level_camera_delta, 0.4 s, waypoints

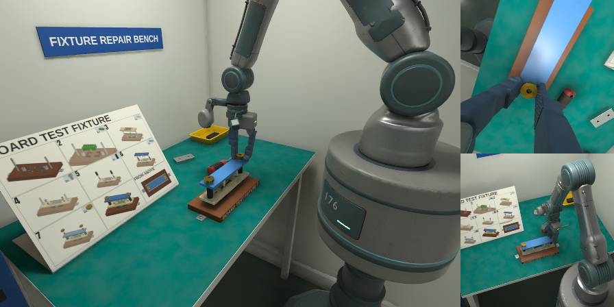R 20 374 772, -1 100 -1, -92 -1 39, 28. Base. Camera 483, 0 43 90, 100 0 0

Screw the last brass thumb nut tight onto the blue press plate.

R511500508500609500497 B500500500
